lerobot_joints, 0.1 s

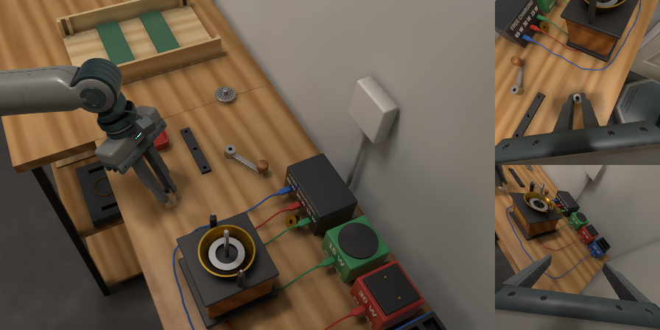R joints -4 2 10 115 29 -68 115, 579 -231 164, 71 31 -63, 65 -64 42, 128. L joints 9 22 -19 94 36 -76 147, 556 222 37, 25 -30 -92, -77 -63 -1, 17. Torso joints 930. Camera 503 -313 831, 23 55 -80, 93 -36 2
{"right_j1.pos": -3.9, "right_j2.pos": 1.7, "right_j3.pos": 10.2, "right_j4.pos": 115.1, "right_j5.pos": 29.5, "right_j6.pos": -68.0, "right_j7.pos": 114.5, "right_grip.pos": 100, "left_j1.pos": 9.3, "left_j2.pos": 22.5, "left_j3.pos": -18.5, "left_j4.pos": 93.8, "left_j5.pos": 36.2, "left_j6.pos": -75.8, "left_j7.pos": 146.8, "left_grip.pos": 13, "t1.pos": 929.7}

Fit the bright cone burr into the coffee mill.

{"right_j1.pos": -3.9, "right_j2.pos": 1.7, "right_j3.pos": 10.3, "right_j4.pos": 115.2, "right_j5.pos": 29.5, "right_j6.pos": -68.0, "right_j7.pos": 114.5, "right_grip.pos": 100, "left_j1.pos": 9.6, "left_j2.pos": 22.7, "left_j3.pos": -18.3, "left_j4.pos": 95.6, "left_j5.pos": 36.3, "left_j6.pos": -77.5, "left_j7.pos": 147.8, "left_grip.pos": 0, "t1.pos": 929.8}
